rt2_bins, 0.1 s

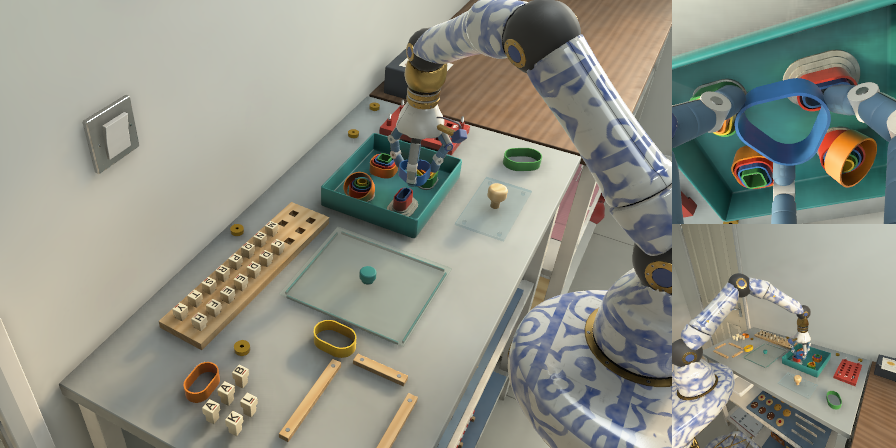R 532 -252 81, 0 0 -100, 71 70 0, 60, tips 0 -38 146, 33 19 146, -33 19 147. Base. Camera 131 811 864, 37 -68 -64, -87 -49 2

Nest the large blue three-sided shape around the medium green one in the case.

0 128 113 126 128 128 128 173 128 128 128 128 128 128 128 128 128 128 128 128
